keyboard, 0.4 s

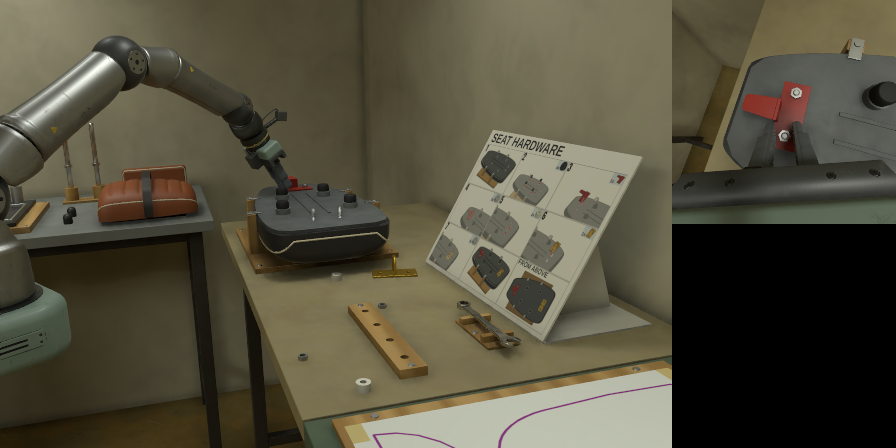R -143 298 1610, 42 86 29, 57 0 -82, 20. Base. Camera 418, -1 25 97, 100 4 0

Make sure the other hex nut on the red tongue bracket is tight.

> d10 r29 s2 i3 q17 l3
